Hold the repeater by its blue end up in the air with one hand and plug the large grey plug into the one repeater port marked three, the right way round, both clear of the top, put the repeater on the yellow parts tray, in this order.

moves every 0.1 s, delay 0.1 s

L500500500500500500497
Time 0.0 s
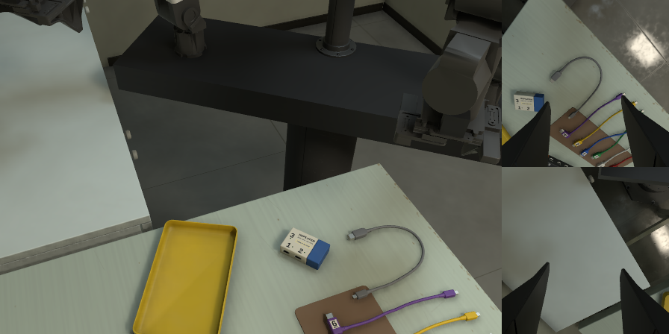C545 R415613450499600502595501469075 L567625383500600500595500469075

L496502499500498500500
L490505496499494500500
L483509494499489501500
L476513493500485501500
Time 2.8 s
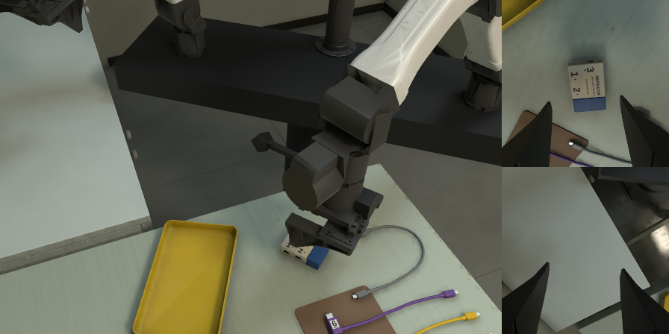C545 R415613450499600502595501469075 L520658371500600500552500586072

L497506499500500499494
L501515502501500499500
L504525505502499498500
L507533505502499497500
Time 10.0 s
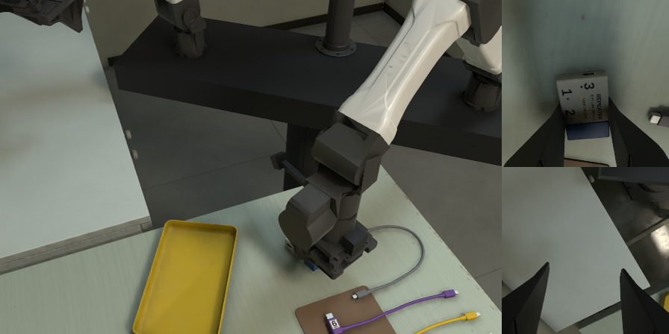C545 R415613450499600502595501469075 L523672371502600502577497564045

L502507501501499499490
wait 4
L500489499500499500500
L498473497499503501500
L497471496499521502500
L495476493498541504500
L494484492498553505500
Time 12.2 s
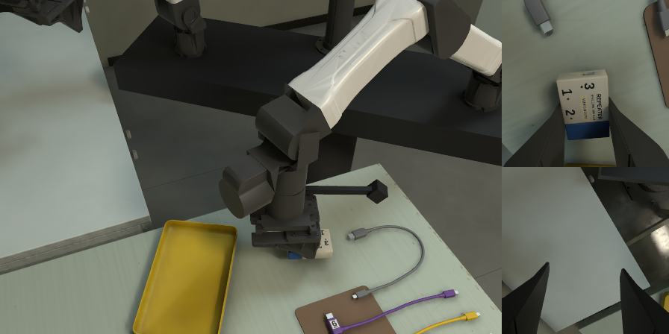C545 R415613450499600502595501469075 L523668371503600502501502400045

L499513500
L499509500
L499509501
hold
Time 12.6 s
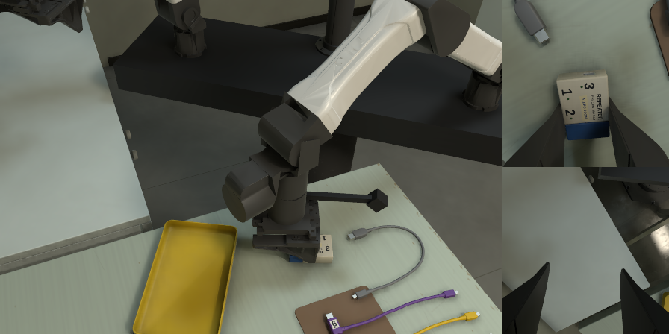C545 R415613450499600502595501469075 L524671371503600501498501400045

hold
L500509500500501500521
hold
hold
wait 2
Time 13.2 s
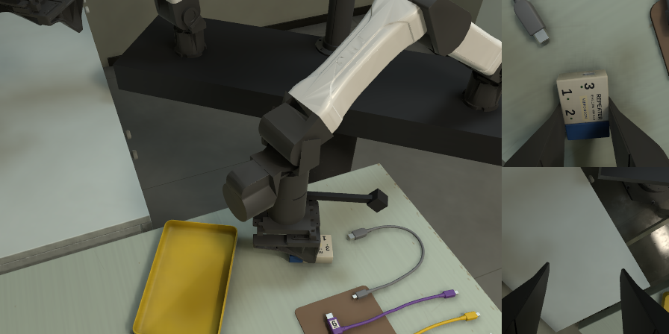C545 R415613450499600502595501469075 L524671371502600501498501400054

hold
L500509501500501500500
hold
hold
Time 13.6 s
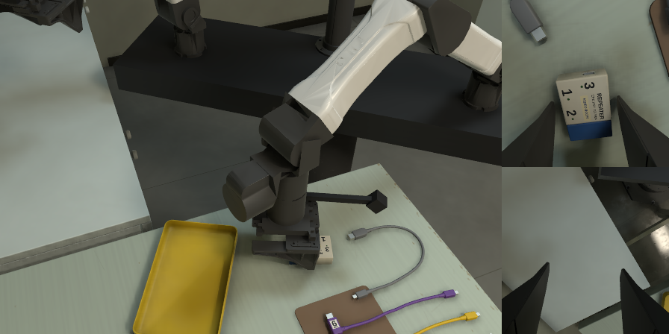C545 R415613450499600502595501469075 L524672371501600500498500400066

hold
R500503490498496499500 L501494501500501500500
R501506479496492498500 L500481500500501501500
R503511467494487497500 L500473500500500501500
R505515459492484497500 L498469498499498503500
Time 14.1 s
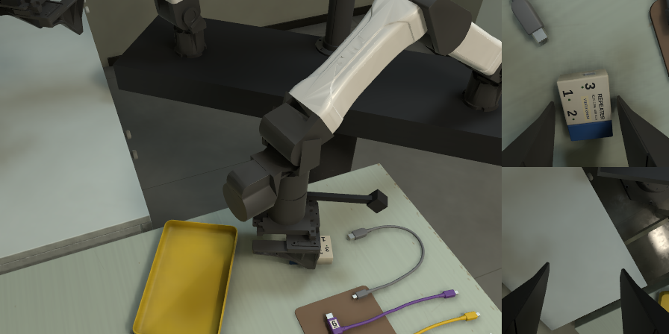C545 R415614448500600500596500472075 L524671371501600500498500400066

R507517456492483497500 L497468497498497505500
R509516456492483497497 L497469496498497507474
R511514455492482496500 L501474497498496508500
R513513455491482496500 L506482499499495507500
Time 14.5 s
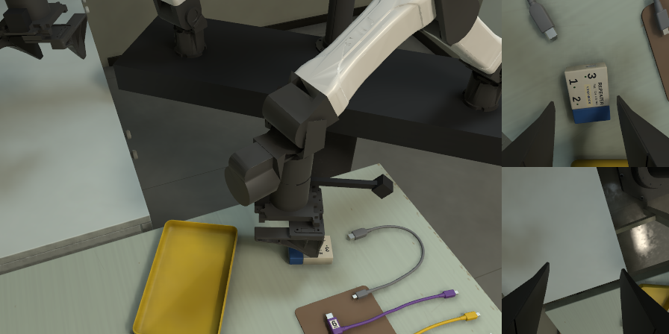C545 R418620434506600493599494492075 L525664371500600501499501400066

R516514456491482496500 L508489500499494507500
R518515458492482495500 L507493499499494507500
R520517458492482495500 L506493500499494508500
R522517459492483496500 L505491499498495508500
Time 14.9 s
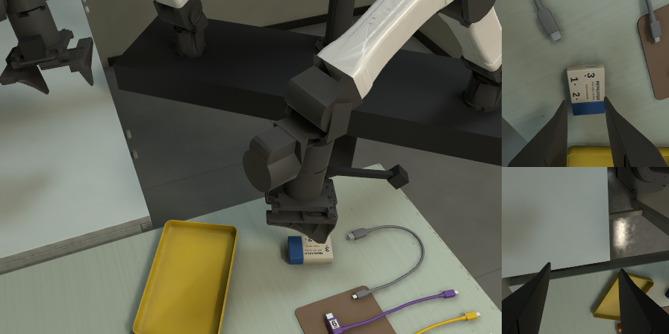C545 R425626417515598485597488519072 L527659371492600499506499400040

R526516460492482496500 L505491500498495509500
R528515460492482495500 L505491500498495509500
R530514461492482495500 L506493500499494509500
R532514463492483495500 L507494500499494508500
